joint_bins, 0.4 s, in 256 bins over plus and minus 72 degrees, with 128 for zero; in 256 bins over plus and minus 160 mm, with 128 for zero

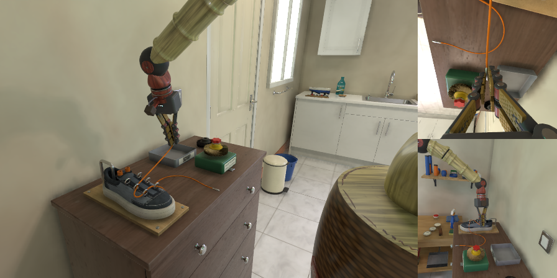R joints 22 16 57 51 -24 52 90, 625 -340 167, -5 -33 -94, 99 -13 -1, 5. Torso joints 418. Base. Camera 354 389 440, 18 -92 -33, -98 -20 1

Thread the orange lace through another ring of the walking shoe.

137 130 124 126 132 130 118 0 128 128 128 128
